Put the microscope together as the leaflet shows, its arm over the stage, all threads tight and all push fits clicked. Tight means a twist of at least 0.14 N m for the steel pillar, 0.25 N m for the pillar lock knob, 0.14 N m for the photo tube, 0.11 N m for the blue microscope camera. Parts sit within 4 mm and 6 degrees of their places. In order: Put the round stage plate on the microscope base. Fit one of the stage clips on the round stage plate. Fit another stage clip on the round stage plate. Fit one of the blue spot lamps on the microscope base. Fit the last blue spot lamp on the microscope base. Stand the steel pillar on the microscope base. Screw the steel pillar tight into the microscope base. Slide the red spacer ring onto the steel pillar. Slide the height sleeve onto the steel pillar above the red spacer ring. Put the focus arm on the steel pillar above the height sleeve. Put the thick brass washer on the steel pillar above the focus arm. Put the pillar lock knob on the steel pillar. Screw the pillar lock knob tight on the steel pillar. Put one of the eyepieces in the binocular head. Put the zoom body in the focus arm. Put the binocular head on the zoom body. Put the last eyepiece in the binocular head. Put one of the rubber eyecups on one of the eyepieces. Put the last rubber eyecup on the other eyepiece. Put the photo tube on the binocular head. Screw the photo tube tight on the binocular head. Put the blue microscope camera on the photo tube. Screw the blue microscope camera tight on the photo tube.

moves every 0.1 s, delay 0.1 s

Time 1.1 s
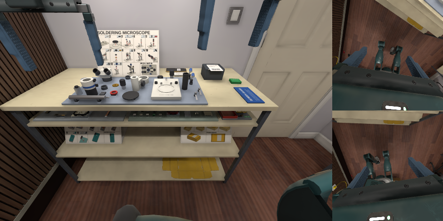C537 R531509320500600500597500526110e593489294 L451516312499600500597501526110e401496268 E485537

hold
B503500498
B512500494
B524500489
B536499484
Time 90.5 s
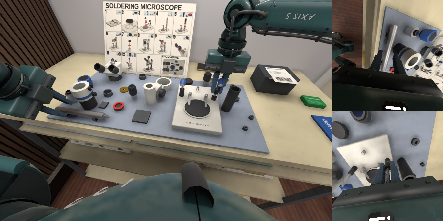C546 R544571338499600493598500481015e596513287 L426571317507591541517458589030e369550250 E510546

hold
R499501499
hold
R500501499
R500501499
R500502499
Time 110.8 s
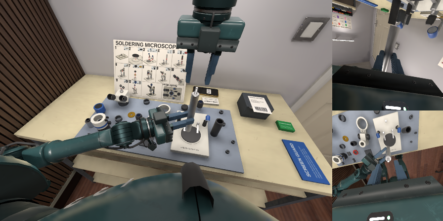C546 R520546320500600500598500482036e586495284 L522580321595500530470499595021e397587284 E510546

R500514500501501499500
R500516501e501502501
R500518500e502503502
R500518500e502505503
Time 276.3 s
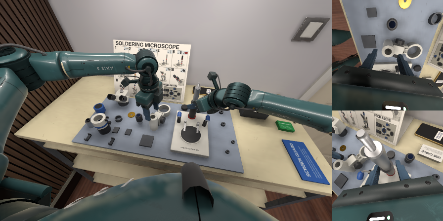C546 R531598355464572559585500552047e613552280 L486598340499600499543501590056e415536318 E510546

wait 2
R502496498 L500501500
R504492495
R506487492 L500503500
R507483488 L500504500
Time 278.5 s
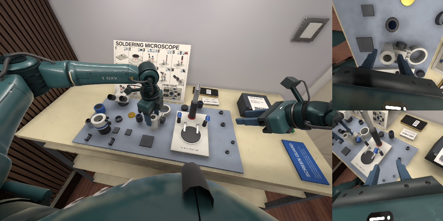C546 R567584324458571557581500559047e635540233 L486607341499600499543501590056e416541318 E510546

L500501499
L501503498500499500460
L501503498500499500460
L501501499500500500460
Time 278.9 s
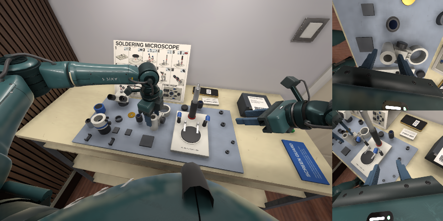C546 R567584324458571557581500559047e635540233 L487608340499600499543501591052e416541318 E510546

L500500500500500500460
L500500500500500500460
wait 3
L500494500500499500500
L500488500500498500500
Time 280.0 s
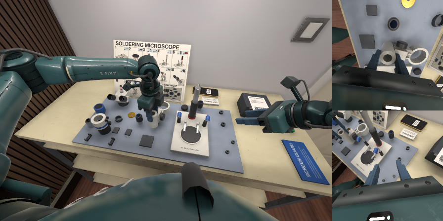C546 R567584324458571556581500559047e635540233 L487600340499600499538501592040e416538318 E510546

L501467501501490500500
L501471500500488499500
L501478500500486499500
L500484501501484500500
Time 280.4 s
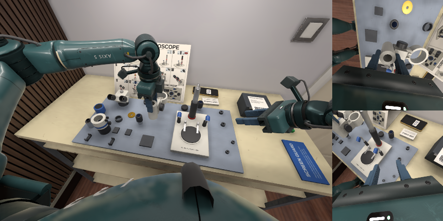C546 R567584324458571556581500559047e635540233 L487587340499600499524501597040e416532318 E510546

L501488501501483500500
L501489501501483500500
L501489501501484500500e502491499
L502489501501484500500e502491499
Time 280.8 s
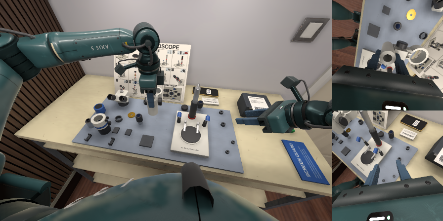C546 R567584324458571556581500559047e635540233 L488581341499600500499500600040e416530318 E510546

L502489500500483500500e502493500
L502488501500483500500e502493500
L501489501501483500500e502493499
L501489501501483500500e502494499
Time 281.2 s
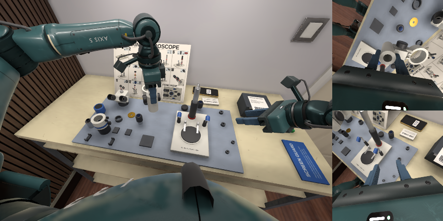C546 R567584324458571557581500559047e635540233 L488577341500600499474501597040e417526318 E510546

L502489500501483500500e502494500
L501490500501483500500e502493500
L501491501501483500500e502494499
L501490502500484500500e502494499
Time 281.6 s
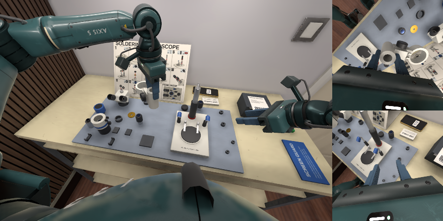C546 R567584324458571557581500559047e635540233 L489572341500600500450500587040e418524317 E510546

L501488502500484500500
L501488501501483500500
L501489500501483500500
L502489500501483500500
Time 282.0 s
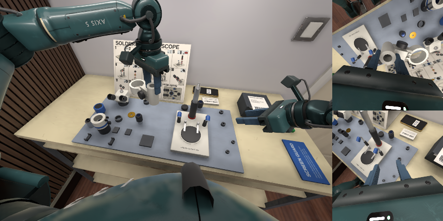C546 R567584324458571556581500559047e635540233 L490568342500600500430500571040e419521317 E510546

L503489501500483501500
L504490501500483501500
L507491502501483500500
L508491503501483500500
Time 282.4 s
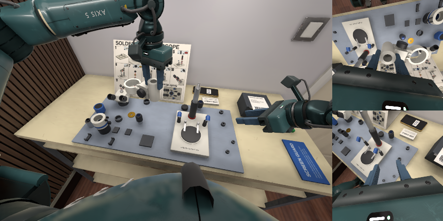C546 R567584324458571556581500559047e635540233 L491564342500600499414500551040e421518317 E510546

L510492502500484500500
L510494502500484501500
L510494502501483501500
L510494502501483500500
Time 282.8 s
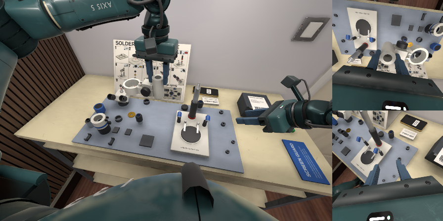C546 R567584324458571556581500559047e635540233 L495561343500600500404500528040e425516318 E510546

L510494502500483500500
L510494503500483500500
L510493503500483501500
L511493502500483501500
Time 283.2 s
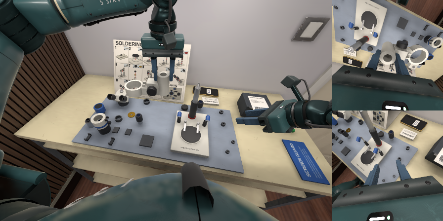C546 R567584324458571556581500559047e635540233 L499559344500600500400500502040e430514318 E510546

L511493501501483500500
L511493501501484500500
L511493502500484501500e513491499
L511493502500483501500e514491498
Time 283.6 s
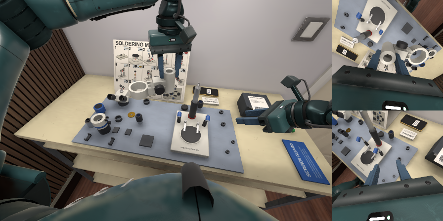C546 R566584324458571556581500559047e635540233 L504556345500600500403500476040e435512318 E510546

L512493502500483500500e513494498
L512494502500483500500e512496499
L511494502500483500500e513495499
L510495502500483501500e512495498
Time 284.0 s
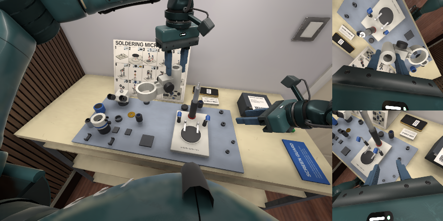C546 R567584324458571557581500559047e635540233 L509554346500600500412500452040e440509318 E510546

L510494502500483501500e512495498
L511493502500484500500e513495498
L512494502500484500500
L514495503500483500500
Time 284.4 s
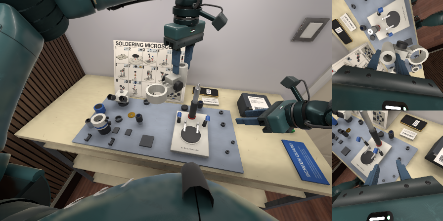C546 R567584324458571556581500559047e635540233 L514552347500600500427500431040e446507317 E510546

L517496504500483501500
L519498505500483501500
L520499506500483500500
L520499507500484500500
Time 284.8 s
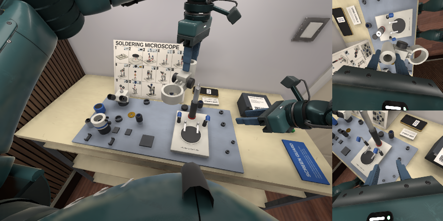C546 R567584324458571556581500559047e635540233 L521551349499600500448500415040e455506316 E510546

L519499507500485500500
L518500506500485500500
L514501505500487500500
L509502503500490500500
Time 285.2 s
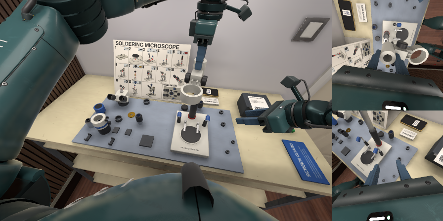C546 R567584324458571556581500559047e635540233 L529551352500600500469500405040e466508314 E510546

L504504501500493500500
L501505500500495500500
L500503500499497500500
hold
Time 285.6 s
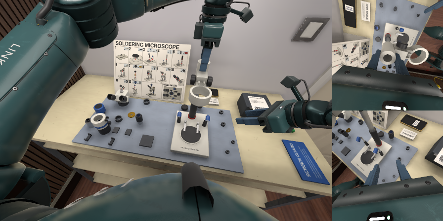C546 R567584324458571556581500559047e635540233 L532553353500600501481501402040e469509314 E510546

hold
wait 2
L500499499
L500500499
L499502499
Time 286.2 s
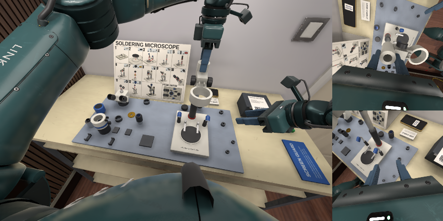C546 R567584324458571556581500559047e635540233 L532553353500600500482500402040e469509314 E510546

L499504499
L500504499
L500503500
L500503500
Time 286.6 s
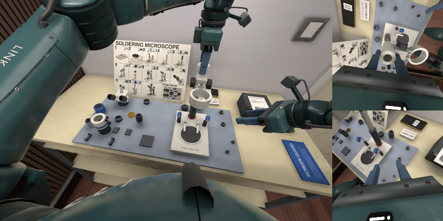C546 R567584324458571556581500559047e635540233 L532555353500600500482500402040e468510314 E510546

L499503500
L499503499
L500503499
L500504500
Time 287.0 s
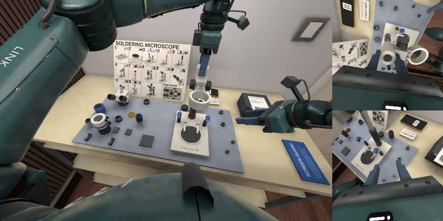C546 R567584324458571556581500559047e635540233 L532557353500600500482500402040e468511315 E510546

L500504500
L499503500
L500503499
L500503499
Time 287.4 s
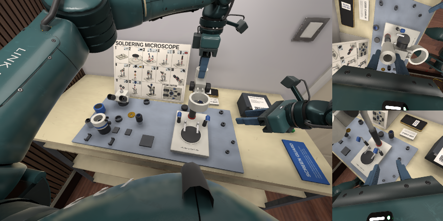C546 R567584324458571556581500559047e635540233 L532559353500600500482500402040e467511315 E510546

L500504499
L500503500
L500503499
L500503499
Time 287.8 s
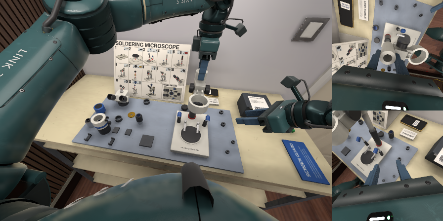C546 R567584324458571556581500559047e635540233 L532561353500600501482500402040e467512316 E510546

L500504499
L500504499
L500503499
L500503499
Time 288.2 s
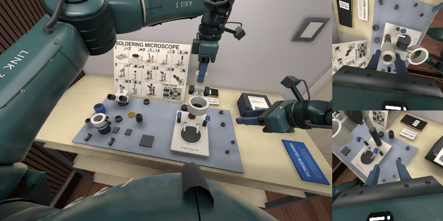C546 R567584324458571556581500559047e635540233 L532563353500600501482501402040e467513316 E510546

L500504499
L500504499
L500503500
L500503499
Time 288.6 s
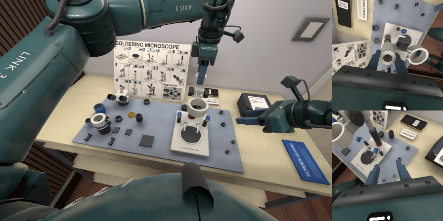C546 R567584324458571556581500559047e635540233 L532565353500600501482501402040e466514316 E510546

L500503499
L500503499
L500504500
L500504500
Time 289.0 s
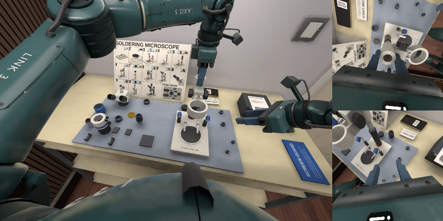C546 R567584324458571556581500559047e635540233 L532567353500600501482501402040e466514317 E510546

L500504499
L500503499500500500500
L500503499
L500503500
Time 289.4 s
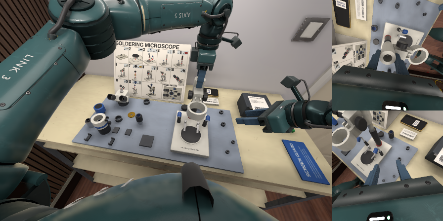C546 R567584324458571556581500559047e635540233 L532569353500600501482501402040e466515317 E510546

L500504500
L500504499
L500503499
L500503500
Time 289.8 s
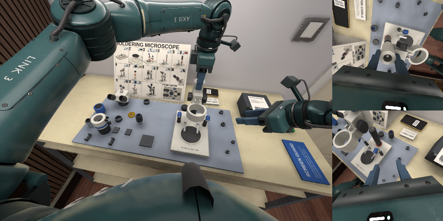C546 R567584324458571556581500559047e635540233 L532571353500600501482501402040e466516318 E510546

L500503500
L500503499
L500503499
L500503499
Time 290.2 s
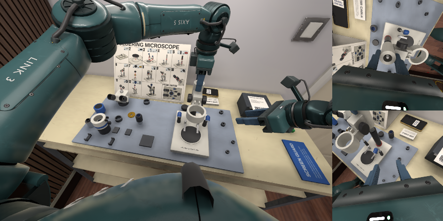C546 R567584324458571556581500559047e635540233 L532573353500600501482501402040e465517318 E510546

L500504499
L500504500
L500504500
L500503499
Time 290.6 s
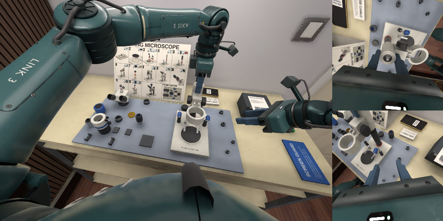C546 R567584324458571556581500559047e635540233 L532575353500600501482501402040e465518318 E510546

L500503499
L500503500
L500504500
L500503499
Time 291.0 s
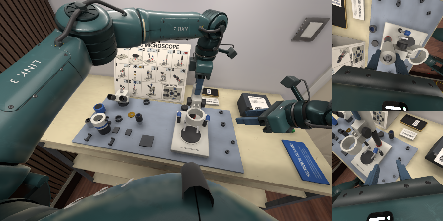C546 R567584324458571556581500559047e635540233 L532577353500600501482501402040e465519318 E510546

L500503499
L500503499
hold
hold
L500499500
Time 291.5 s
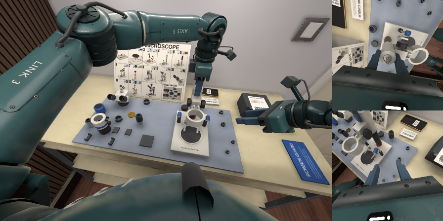C546 R567584324458571556581500559047e635540233 L532578353500600501482501402040e465520319 E510546

hold
hold
hold
L500500500500500500514
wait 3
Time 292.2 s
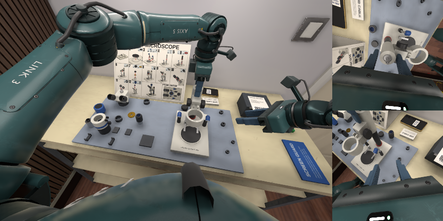C546 R567584324458571557581500559047e635540233 L532578353500600501482501402053e465520319 E510546

hold
hold
L495501500
L490501501
L484499503
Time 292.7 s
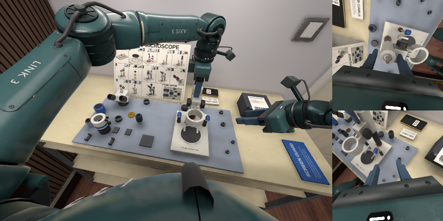C546 R567584324458571556581500559047e635540233 L530579353500600501482501402054e464520319 E510546

L480497504
L474497505
L470499506500502500494
L467503506500504500500
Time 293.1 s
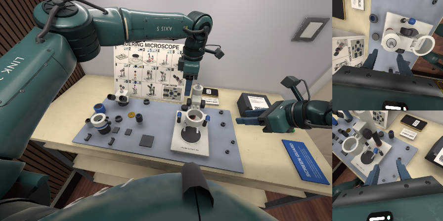C546 R567584324458571556581500559047e635540233 L520578355500600501482501402054e456518320 E510546

L465506505500505500500
L463509504499507500500
L463511503499508500500
L463514503500509500500
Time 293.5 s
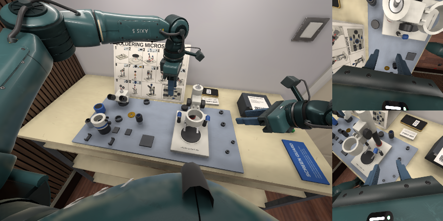C546 R567584324458571556581500559047e635540233 L505581357500600501473501404048e441519321 E510546

L463515503500509500500
L464515502500508500500
L464514502500508500500
L464515501500509501500
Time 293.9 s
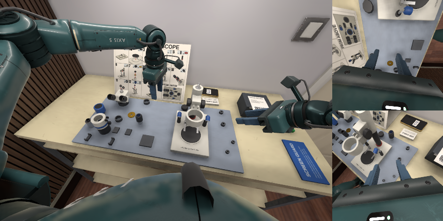C546 R567584324458571556581500559047e635540233 L489587358501600501461501408048e427522320 E510546

L463516501500509501500
L463516502499508500500
L463515504499508500500
L465516504500508500500
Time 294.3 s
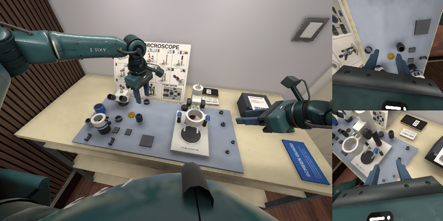C546 R567584324458571556581500559047e635540233 L473594359500600500449500414048e415525316 E510546

L469518503500508500500
L474523501500507500500e485508493
L480528500500506500500e490509495
L487531500500505500500e495511498
